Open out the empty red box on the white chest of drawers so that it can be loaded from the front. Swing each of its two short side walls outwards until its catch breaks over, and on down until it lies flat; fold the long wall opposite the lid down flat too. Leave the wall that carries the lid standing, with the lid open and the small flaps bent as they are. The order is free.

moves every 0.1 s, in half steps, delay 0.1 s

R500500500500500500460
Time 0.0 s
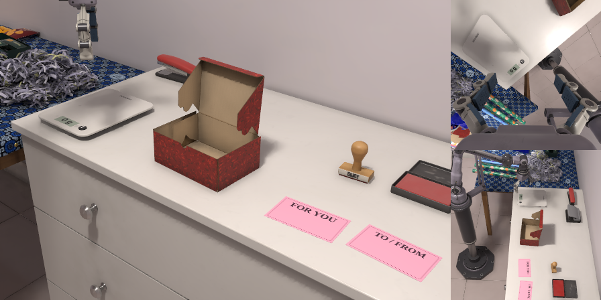C528 R436587512500600500511499401106

R518504483502492499460
R549510457502478496460
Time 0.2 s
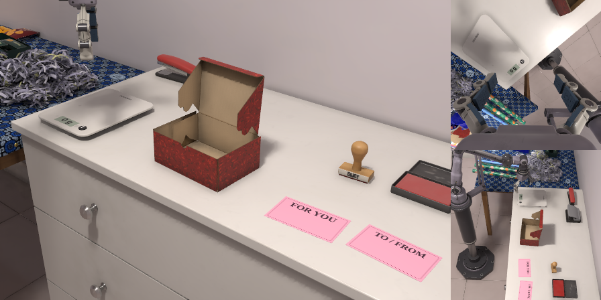C528 R437588512500600500512500401102

R569514440501470495460
R573516435503468493460
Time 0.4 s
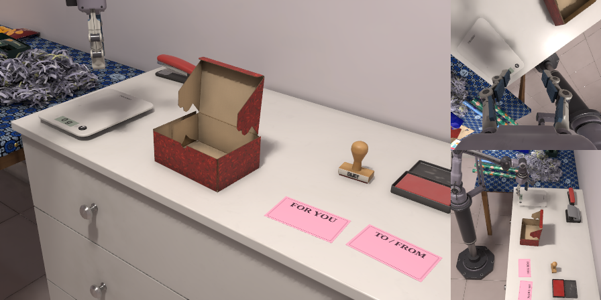C528 R443589506502600501522500402056

R572518438503468493460
R574520440503468493460
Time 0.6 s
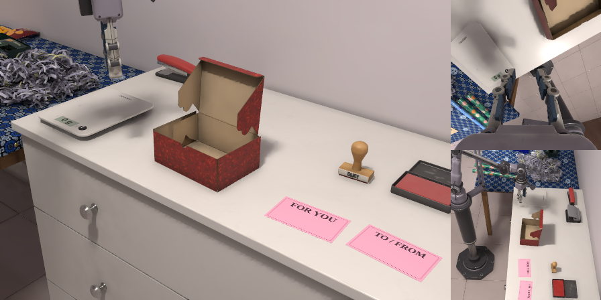C528 R451591499504600503533501406031

R576520443503468493481
R576522443501468495500
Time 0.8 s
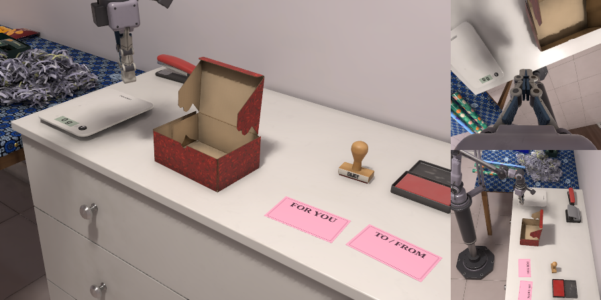C528 R460593492505600505545502411000

R575524446501468495500
R577526449502468492500
